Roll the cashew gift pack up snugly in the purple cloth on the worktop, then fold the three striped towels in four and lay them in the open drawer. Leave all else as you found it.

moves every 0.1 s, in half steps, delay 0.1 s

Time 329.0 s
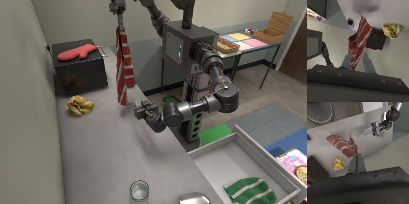C539 R465573492509591460531459414002e487537574 L485650443459520589409500458032e581614404

R498500501504526485500 L494488510
R500500500503524487500 L495490507501500502500
R498500501502520490500 L496492506501500502500
R499500503501514493500 L496494506
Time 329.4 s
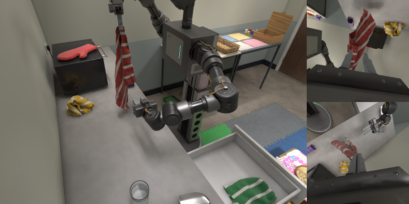C539 R465573492510591460512459410002e487537574 L484648445459519589409500458032e580615404

R499500503502510495500 L496496504
R501500502501506497500
hold
R500498500
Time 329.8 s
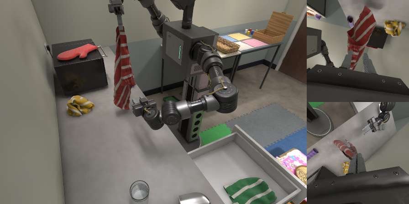C539 R465573492511591460505460409002e487538573 L483647445459518589409500458032e580615404

hold
hold
hold
L501498502
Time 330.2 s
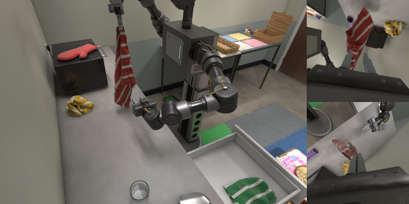C539 R465573492511591460505460409002e487538573 L483647445459518589409500458032e580615404

hold
hold
L500500500
hold
